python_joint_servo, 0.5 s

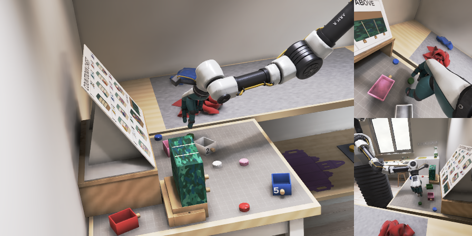R joints 24 36 62 -6 -85 104, 427 -646 80, 20 -9 -98, -41 -91 0, 22, tips 15 21 124, 15 73 126, 6 44 74, -10 40 66, -21 39 60. Torso joints 399. Base. Camera 1444 540 772, -58 -71 -40, -74 67 -11
arm.servo_j([0.412, 0.633, 1.082, -0.101, -1.482, 1.823])
arm.gripper.move(0.022)
arm.move_thumb(0.015, 0.021, 0.124)
arm.move_index(0.015, 0.073, 0.126)
arm.move_middle(0.006, 0.044, 0.074)
arm.move_ring(-0.010, 0.040, 0.066)
arm.move_little(-0.021, 0.039, 0.060)
torso.move(0.399)
base.move(0.000, 0.000, 0.000)

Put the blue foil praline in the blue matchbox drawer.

arm.servo_j([0.444, 0.636, 1.015, -0.116, -1.485, 1.908])
arm.move_index(0.015, 0.072, 0.126)
arm.move_middle(0.006, 0.043, 0.074)
